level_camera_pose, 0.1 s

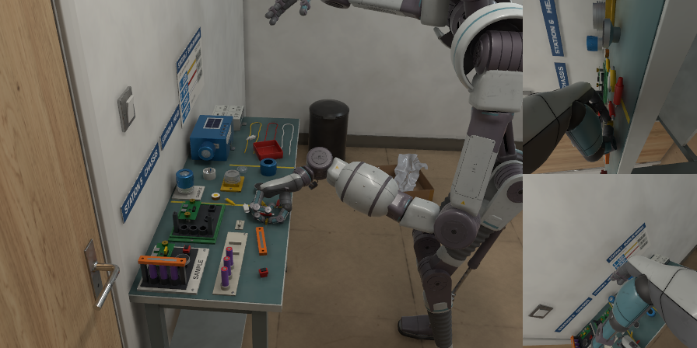R 70 435 1591, -53 51 -67, -62 30 72, 119, tips 21 -14 152, 30 130 154, 6 130 155. L 4 998 1343, -25 57 -78, 97 16 -19, 0, tips 24 -43 133, 27 -72 135, 9 -54 92. Base. Camera 1807, 0 52 85, 100 1 0
R518609648447551433438530572119t500500500i500500500m500500500 L501750586475557422597516481000t500500500i500500500m500500500 B500500500

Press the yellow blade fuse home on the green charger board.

Lt500498500i500505500
